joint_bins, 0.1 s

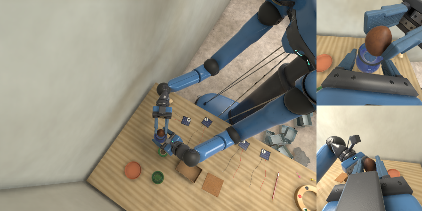R joints -27 37 65 81 -57 -75, 616 259 280, 12 99 -1, 99 -12 0, 38. L joints 23 20 102 50 -93 128, 619 262 195, 57 -58 -58, -71 -70 0, 72. Torso joints 649. Base. Camera 639 447 1162, -2 -34 -94, -100 5 0

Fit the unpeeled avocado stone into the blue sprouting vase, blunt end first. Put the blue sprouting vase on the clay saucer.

128 128 125 130 128 125 86 128 128 128 128 128 128 172 128 128 128 128
